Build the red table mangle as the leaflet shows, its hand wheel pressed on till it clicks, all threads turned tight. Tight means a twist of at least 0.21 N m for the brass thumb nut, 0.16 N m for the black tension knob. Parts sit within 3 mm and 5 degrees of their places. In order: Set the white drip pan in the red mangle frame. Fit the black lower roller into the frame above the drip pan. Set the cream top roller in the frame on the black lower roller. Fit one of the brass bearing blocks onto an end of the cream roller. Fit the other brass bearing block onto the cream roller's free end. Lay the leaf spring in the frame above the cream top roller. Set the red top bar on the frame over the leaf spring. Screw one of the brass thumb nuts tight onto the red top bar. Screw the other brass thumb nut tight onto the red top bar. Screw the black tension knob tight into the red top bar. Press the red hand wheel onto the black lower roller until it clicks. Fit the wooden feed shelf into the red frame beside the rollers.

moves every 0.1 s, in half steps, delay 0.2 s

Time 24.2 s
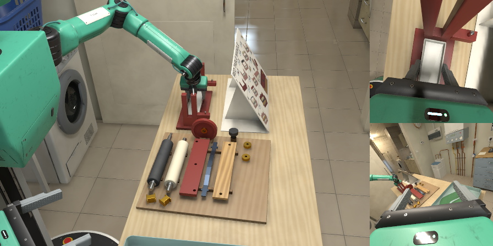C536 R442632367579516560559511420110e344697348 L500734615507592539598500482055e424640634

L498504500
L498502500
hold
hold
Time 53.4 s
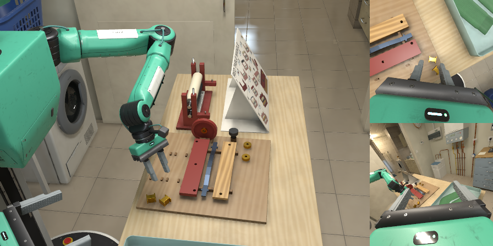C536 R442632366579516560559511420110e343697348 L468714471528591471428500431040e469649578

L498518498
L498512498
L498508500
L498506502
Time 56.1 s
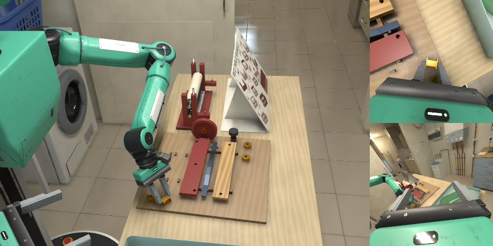C536 R442632367579516560559511420110e343697348 L468736469529591470428500430029e467663574

hold
L498480502
L499460504
L499436518500498500500
L500426538500494500500e501452534
L500432569500488500500e491448562
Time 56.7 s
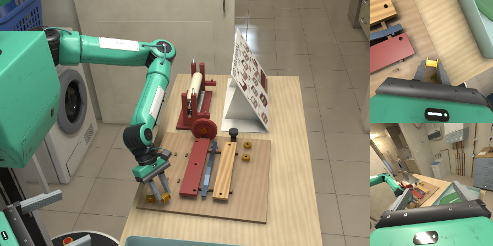C536 R442632367579516560559511420110e343697348 L468731469529591470428500430029e468661575

L500446593500484502500
L500458605502482502500
L501460609502482502500
L501462611502482502500e444468600
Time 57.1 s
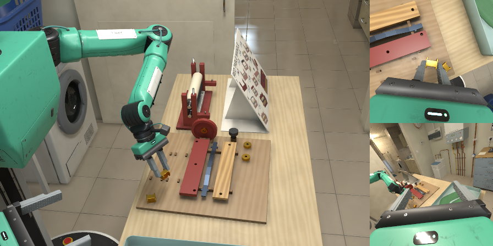C536 R442632367579516560559511420110e343697348 L469718484531591473435499424029e465652588

L501462611500482502500e436460597
L501464609500482500500e428462596
L503464611500482500500e417468592
L503464609500482500500e410470587
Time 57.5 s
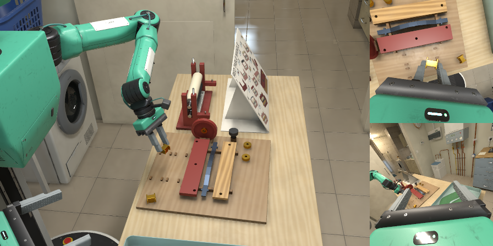C536 R442632367579516560559511420110e343697348 L469710507533592478445499416029e454645608

L505462609500482500500e403472580
L508462608502482500500e400472574
L516462607502482500500e401474564
L528462605500480500500
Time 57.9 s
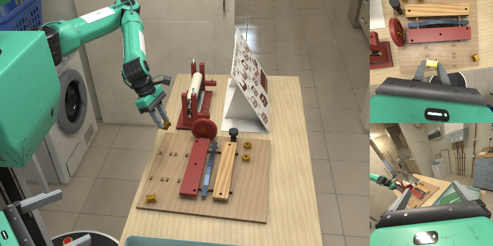C536 R442632367579516560559511420110e343697348 L470703530536592482457499410029e434638628

L538464601500480500500
L549464596500482500500
L557464592500484498500
L557468582500484498500
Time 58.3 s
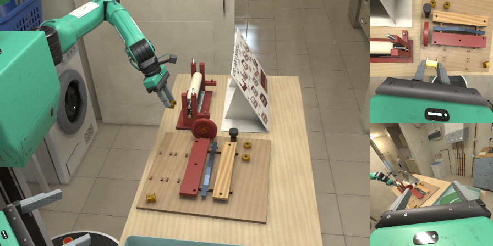C536 R442632367579516560559511420110e343697348 L476695551538592487469499405029e414634639

L551474571500486498500
L539490555502490498500
L526502538502492498500
L514514522
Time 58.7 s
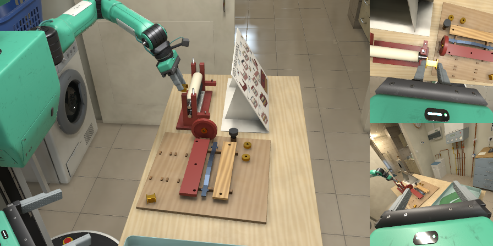C536 R442632367579516560559511420110e343697348 L488690568539591491479499402029e405632642

L506518511500498500500
L503516506
L500512502
L498508500
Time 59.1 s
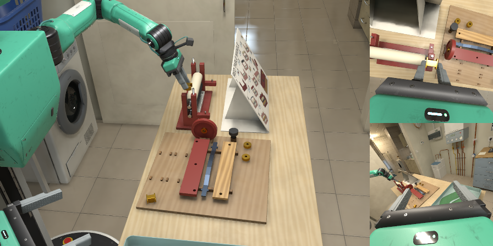C536 R442632367579516560559511420110e343697348 L491693572540591492482500402029e404633643

L498506500
hold
hold
hold
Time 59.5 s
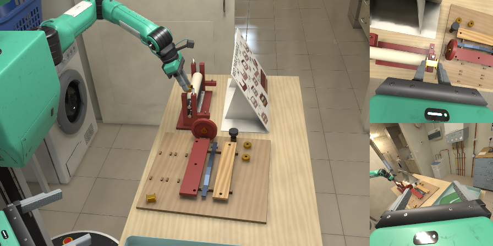C536 R442632367579516560559511420110e343697348 L492695572540591492482500402029e405633643

hold
hold
L496498499
hold
L498498498
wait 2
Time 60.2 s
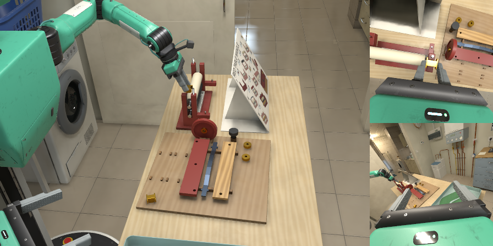C536 R442632367579516560559511420110e343697348 L491695572540591492482500402029e405633643

L496506501
L494514501
L496524501500498498500
L498528500
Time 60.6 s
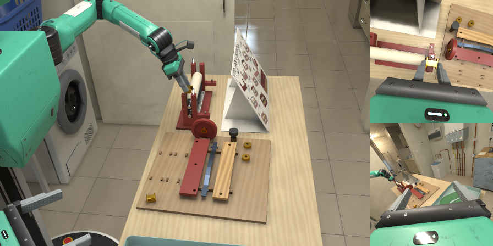C536 R442632367579516560559511420110e343697348 L491696572540591492482500402029e405633642

L498534500500500500500
L498534500
L498532500
L498526500
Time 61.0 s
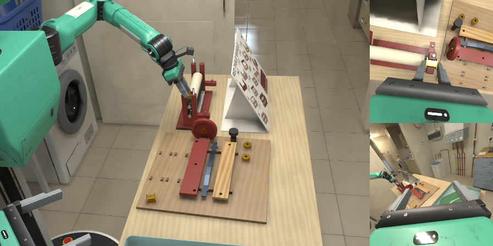C536 R442632367579516560559511420110e343697348 L491703572540591492483499402029e405634642

L496518501
L496512501
L498506500
hold
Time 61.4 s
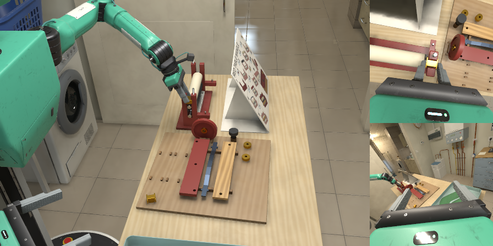C536 R442632367579516560559511420110e343697348 L491708572540591493483500402029e407635642

hold
hold
L498496500500500500510
L498496500500500500509
hold
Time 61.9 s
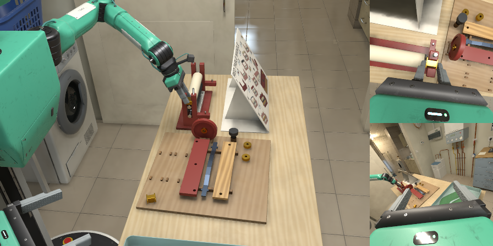C536 R442632367579516560559511420110e343697348 L491709572540591492483499402029e407635642

hold
L498498500
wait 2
L498480500
L498460498
L495440491500502500500
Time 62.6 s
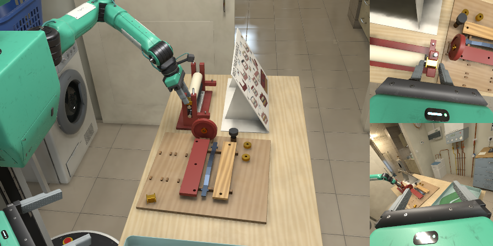C536 R442632367579516560559511420110e343697348 L491709572540591493483500402038e407635642

L491432479500508500500
L483446452500518502500e517488495
L474472425501528504500e539492488
L467492404499534504500e552498482
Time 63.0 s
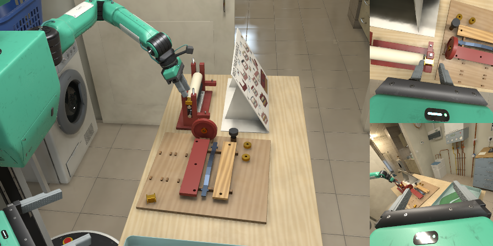C536 R442632367579516560559511420110e343697348 L490698570540591491480499402038e405634642

L464502394498538502500e557504479
L461504393496540503500e563502472
L461506393496540501500e568500467
L459510391496540501500e571504463
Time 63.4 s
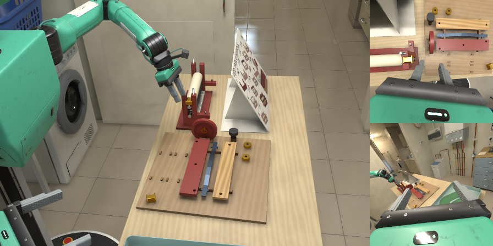C536 R442632367579516560559511420110e343697349 L484695551535592483458499409038e415633639

L459514393496540499500
L462516395494538499500
L462520395493538497500
L462522395493538497500e574520440
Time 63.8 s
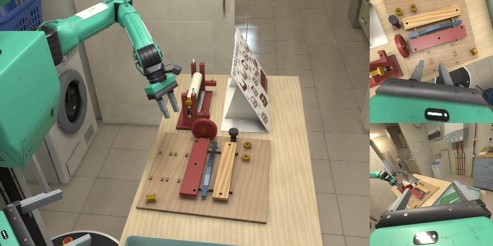C536 R442632367579516560559511420110e343697348 L476697529528592472434497425038e429634631

L462524397493538495500e571518436
L462530399491538495500e567522433
L462532399491538493500
L462532401491536493500
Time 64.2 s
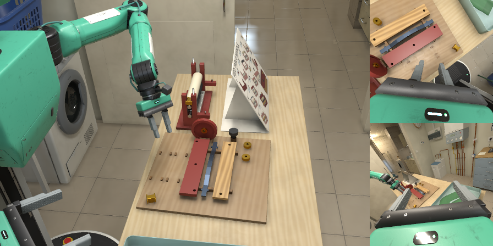C536 R442632367579516560559511420110e343697349 L469702507521590461416496446038e445638619

L463532403491534493500
L467532414491530493500e542536431
L473530429491526493500e531530441
L481530452493518495500e520524458
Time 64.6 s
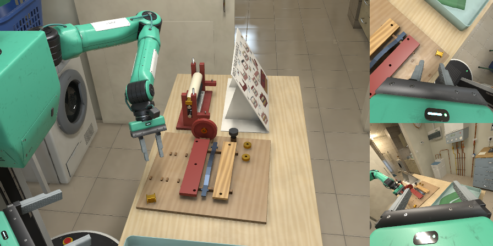C536 R442632367579516560559511420110e343697348 L461709485513587452405498470038e457646604

L488530472495510497500
L492526487498506498500
L495522495
L496518501
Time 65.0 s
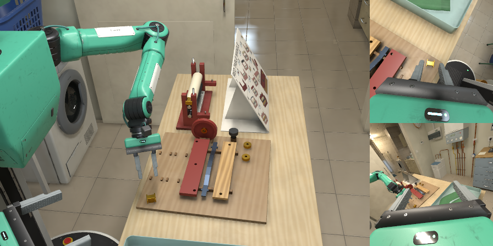C536 R442632367579516560559511420110e343697348 L457716473509584446401500484038e462651594

L498512500
L500508502
L500506502
hold
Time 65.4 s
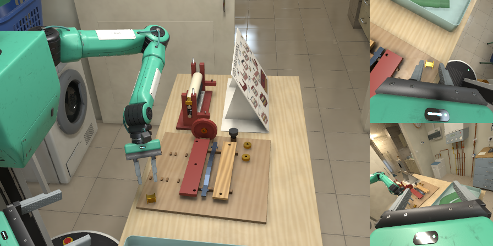C536 R442632367579516560559511420110e343697348 L457720472508584446401500485038e462654593

hold
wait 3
L497498505
hold
hold
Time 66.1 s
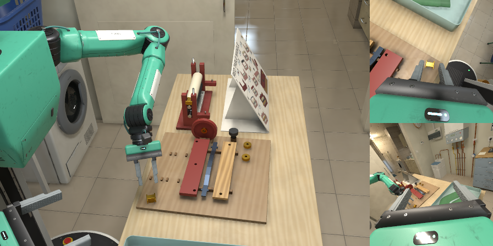C536 R442632367579516560559511420110e343697348 L457721472508584446401500485038e462655593

hold
L500518502
L498536502
L498554502e495530493
L498560502e495532491
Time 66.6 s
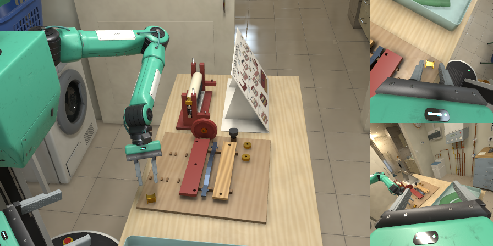C536 R442632367579516560559511420110e343697348 L457722473508584446401500485038e461656593

L498552502e495526493
L498536502
L498516502
hold
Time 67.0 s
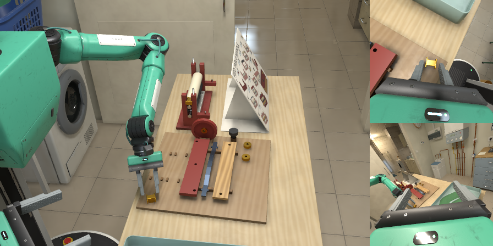C536 R442632367579516560559511420110e343697348 L457734473508584446401500485038e460662592

L498498502
L498498502500500498480
hold
L498500502500500500500
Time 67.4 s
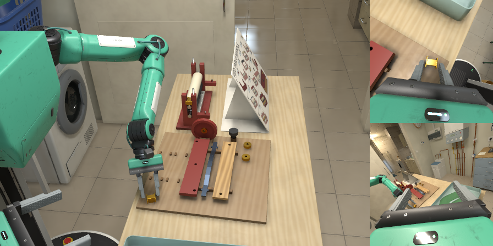C536 R442632367579516560559511420110e343697348 L457736473508584446401500485038e460663592

hold
hold
hold
hold
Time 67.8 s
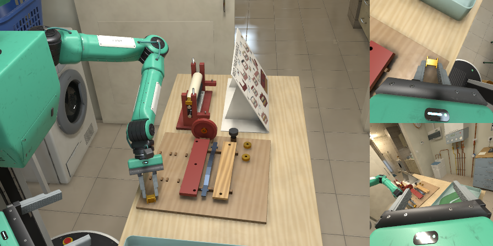C536 R442632367579516560559511420110e343697348 L457736473509584446401500485029e460663592

hold
L498478502
L501456504
L503428510500498500500
L507410521500494500500e506438523
L517406544502490502500e495430543
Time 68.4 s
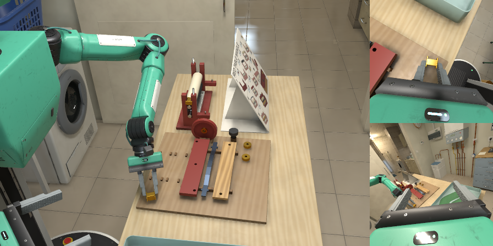C536 R442632367579516560559511420110e343697348 L457732473509584446401501485029e460661592

L524414567505486503500e477434562
L531428586505482503500e459444577
L537440596504478501500e448448583
L540448599502478502500e439452578
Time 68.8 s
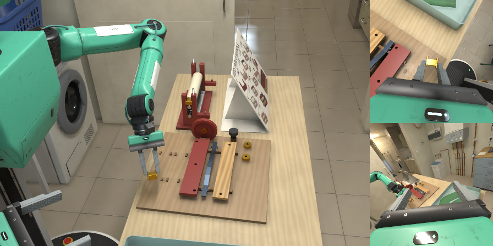C536 R442632367579516560559511420110e343697348 L461714481511585448402500478029e458649601

L541448599502478502500e433456577
L540450599504478501500e430464571
L540450599504478501500e429466564
L540450599504478501500
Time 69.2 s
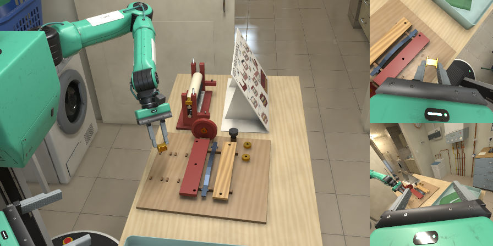C536 R442632367579516560559511420110e343697349 L469703501518586452407499463029e446638618

L538454601502476502500
L536458604502476502500
L536460606502476500500
L535464608504476499500
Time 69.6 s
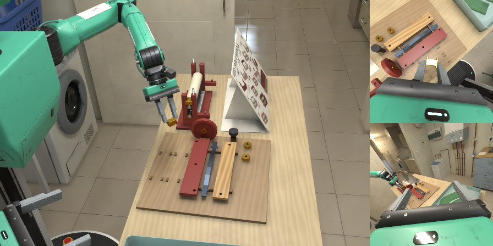C536 R442632367579516560559511420110e343697348 L477693522524587458414499449029e429633631

L533468608502476500500
L531474611502474500500
L529478611502474498500
L527484613502474498500
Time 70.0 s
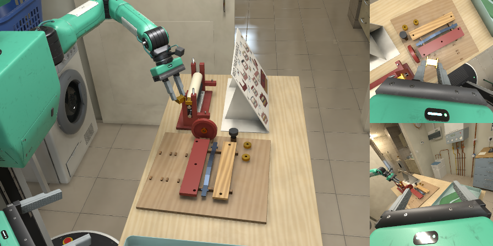C536 R442632367579516560559511420110e344697348 L485685544531588464424500435029e413632640

L526490615500474498500
L522496616500474498500
L520498614500476498500
L520502614501476496500
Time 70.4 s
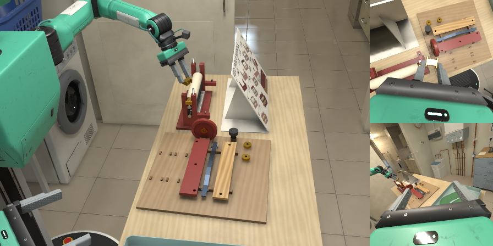C536 R442632367579516560559511420110e344697348 L491682568538588471438500422029e398632644

L518508617501474496500
Re500498500 L516510615499474496500e460506504
L514510617497474496500e464508503
L516510615497474494500e470506503
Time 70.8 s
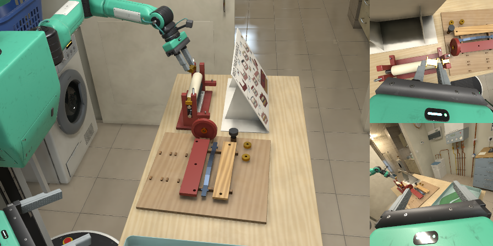C536 R442632367579516560559511420110e344697348 L495683592544587478453501412029e388632646

L514514615499474496500e476502502
L512512605499478496500e484502500
L510512592499480494500
L509516569499484494500
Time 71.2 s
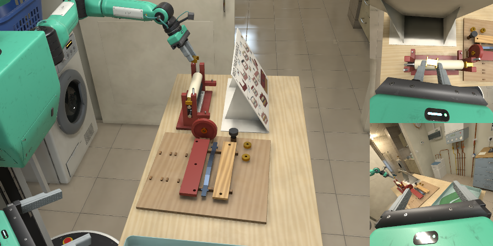C536 R442632367579516560559511420110e344697348 L499686617550585485470500404029e381633647

L505522546499490496500
L502524524500494498500
L500522510
L499516504
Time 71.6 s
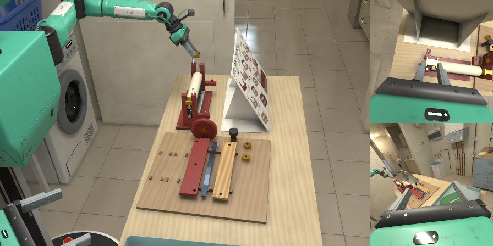C536 R442632367579516560559511420110e344697348 L502691633554584490482500402029e379633647

L498512502
L498508500
L498504498
L496502499
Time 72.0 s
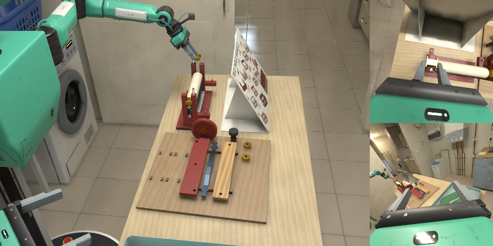C536 R442632367579516560559511420110e344697348 L502694634554583490483500402029e380633647

hold
hold
L498496498
hold
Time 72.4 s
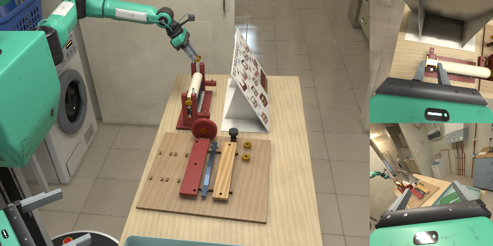C536 R442632367579516560559511420110e344697348 L502695634554583490482500402029e380633647

hold
L499496496
hold
L497496496
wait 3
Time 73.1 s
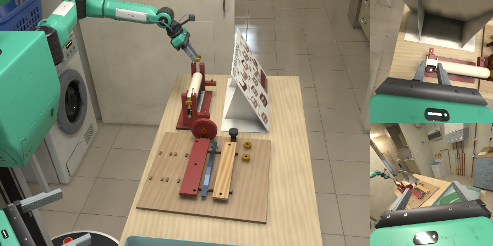C536 R442632367579516560559511420110e344697348 L502695634554583490482500402029e380633647

L498506498
L498516498
L498524498
L500528500
L498532500
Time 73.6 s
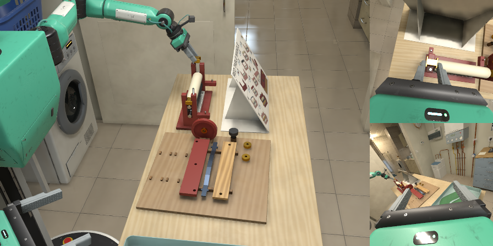C536 R442632367579516560559511420110e344697348 L502697633554584490482500402029e380633647

L498534498
L498532498
L498526500
L496518501
